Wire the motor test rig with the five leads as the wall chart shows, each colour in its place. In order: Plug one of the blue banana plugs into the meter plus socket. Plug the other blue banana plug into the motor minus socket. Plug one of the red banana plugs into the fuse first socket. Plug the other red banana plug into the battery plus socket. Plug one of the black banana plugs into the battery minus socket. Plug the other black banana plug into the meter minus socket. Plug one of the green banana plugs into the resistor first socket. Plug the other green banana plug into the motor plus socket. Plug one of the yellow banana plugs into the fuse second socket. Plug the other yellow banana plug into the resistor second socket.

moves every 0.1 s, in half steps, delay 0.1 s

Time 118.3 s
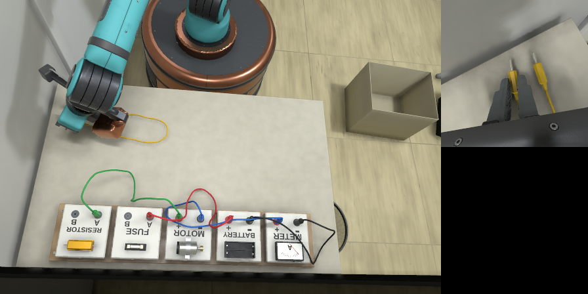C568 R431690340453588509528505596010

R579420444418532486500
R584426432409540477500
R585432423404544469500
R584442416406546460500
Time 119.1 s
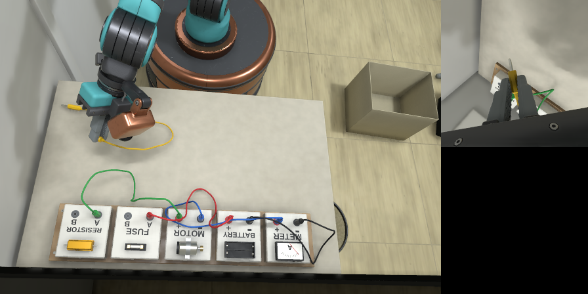C568 R456669318467578447573557538010

R559482399422546430500
R553492396426544426500
R545502392431540427500
R536520394451530441500
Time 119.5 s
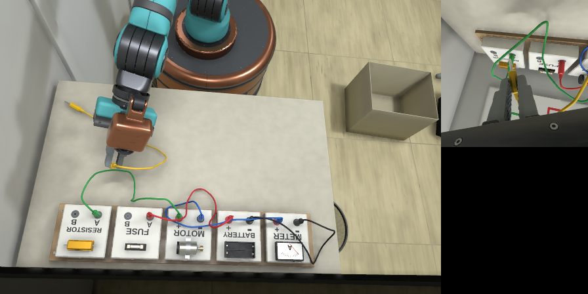C568 R466666301476560423595531495010

R527534401470518460500
R518542423488508478500
R514542450
R509528475
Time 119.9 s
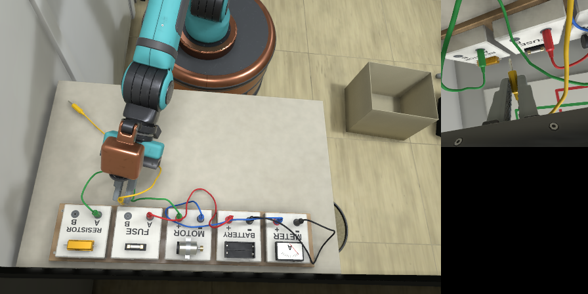C568 R471671285480548415597501478010

hold
hold
hold
hold
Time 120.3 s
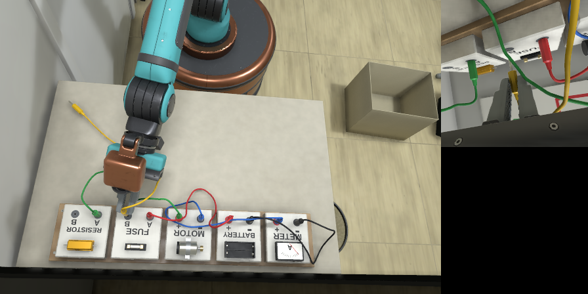C568 R472674281480548415597500478010

hold
R500506502
R500514502
R500518500
R500520500
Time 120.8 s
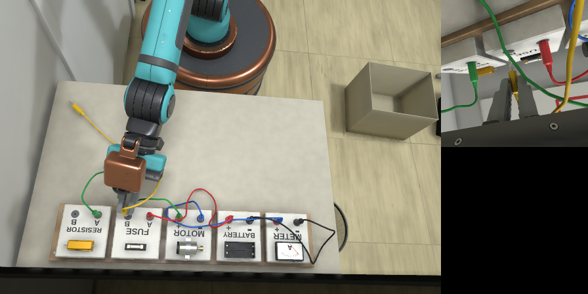C568 R472675281480548415597500478010

R500520502
R500520502502500500500
R500524502
R500524500504500499500
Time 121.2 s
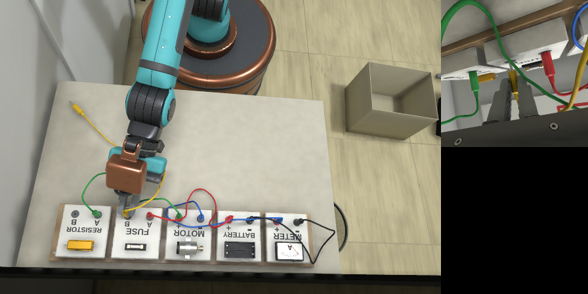C568 R472679281480548415597500477010

R500524500
R500524500
hold
hold
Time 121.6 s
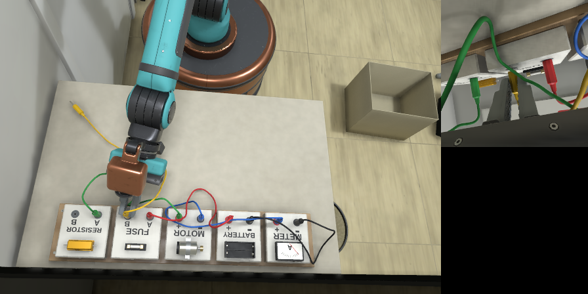C568 R472682281480549415597500477010

R500514500
hold
hold
R500506500
R500498502502500500500
R500496502
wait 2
R500496502500500500515
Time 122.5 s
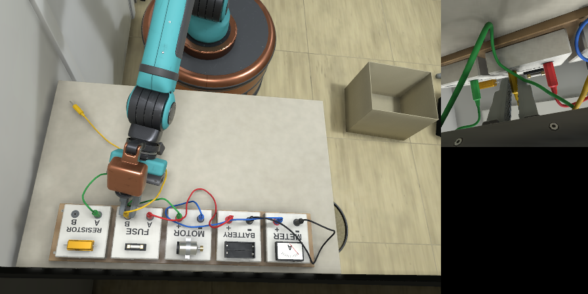C568 R472682281480548415597500477010

hold
hold
hold
R501494504
R505486519
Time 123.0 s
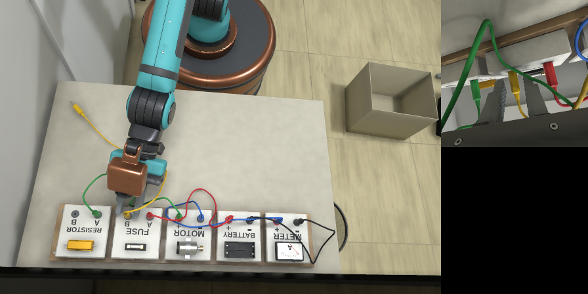C568 R472682281480548415597500477025

R510474543498498500500
R515454574496498501500
R519438598495498503500
R510438598500496508500
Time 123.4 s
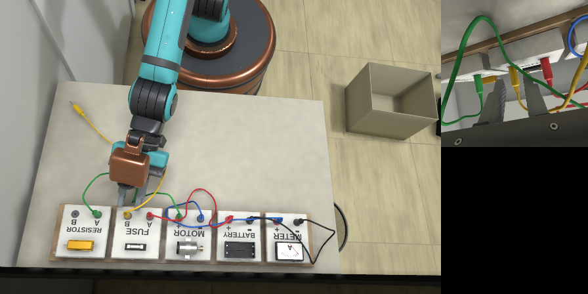C568 R473679287480548414597500477025

R501448586507494515500
R493458571513490520500
R485462565521484530500
R476466564538470549500
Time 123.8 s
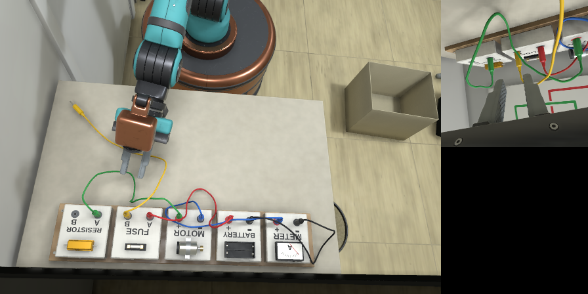C568 R474670301479548415598507480025

R467472565556456567500
R456478568570448576500
R449482572577446577500
R444486578582444575500
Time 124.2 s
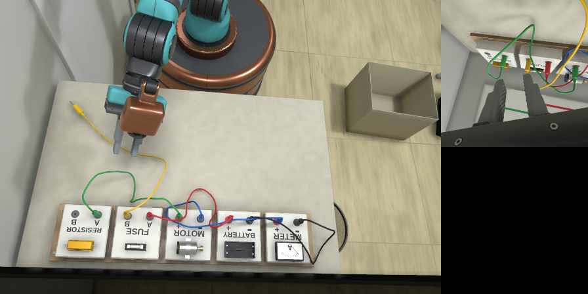C568 R469666312478563425591541507025

R440490585587444569500
R437492591591444563500
R432496597594446557500
R430504602598448548500
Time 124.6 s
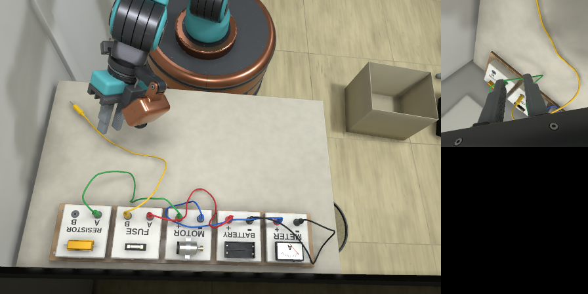C568 R460664325468581451559557557025

R432512601600452539500
R440520594596458529500
R452528578582468521500
R465534555559480511500
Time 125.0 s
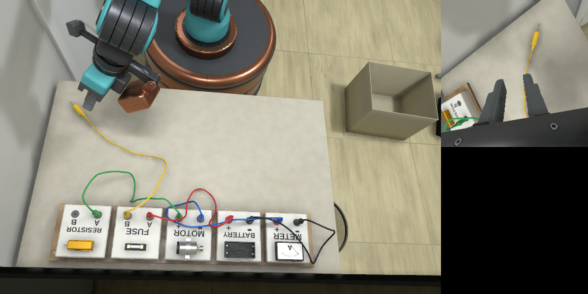C568 R449666341456589488526526593025

R479532535536492505500
R489522520518498501500
hold
R501502504
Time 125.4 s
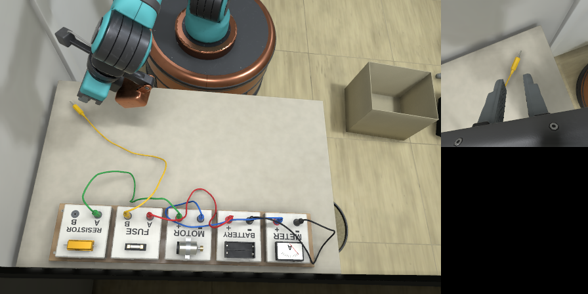C568 R444671348452587507517501599025

hold
hold
R494512499500514500500
R488524498500528500500
